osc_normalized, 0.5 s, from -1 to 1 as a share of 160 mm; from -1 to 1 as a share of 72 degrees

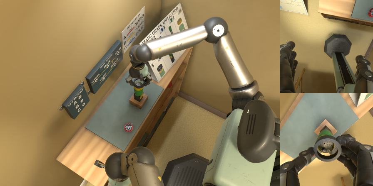R 579 -204 230, 0 -1 -100, -73 -69 1, 53, tips 0 -33 145, 23 30 146, 0 37 147, -23 29 146. L 409 262 346, 0 0 -100, 0 -100 0, 126, tips 0 76 145, 23 -74 147, 0 -74 147, -23 -74 147. Base. Camera 300 349 1234, 21 -43 -88, -90 -44 0

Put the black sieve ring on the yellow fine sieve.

[0.009, 0.028, -0.034, 0.008, 0.009, 0.010, 0.40, 0.000, 0.000, 0.000, 0.000, 0.000, 0.000, 0.000, 0.000, 0.000, 0.000, 0.000, 0.000, 0.000, 0.000, 0.000, 0.000, 0.000, 0.000, -1.00, 0.000, 0.000, 0.000, 0.000, 0.000, 0.000, 0.000, 0.000, 0.000, 0.000, 0.000, 0.000, 0.000, 0.000, 0.000]
